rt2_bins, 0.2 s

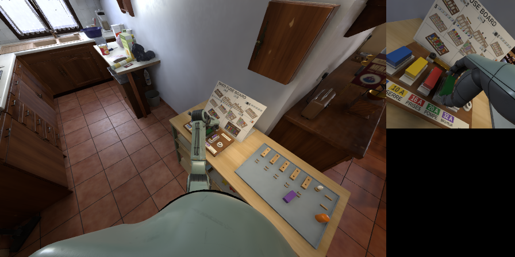R 702 102 901, 0 0 -100, 84 -54 0, 63, tips 19 16 149, 31 99 150, 8 98 150, -14 51 67. Base. Camera 103 25 1614, 62 21 -76, 32 -95 0

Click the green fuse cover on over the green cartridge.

0 127 128 123 128 128 128 147 128 128 128 128 128 128 128 128 128 128 128 128 128 128 128
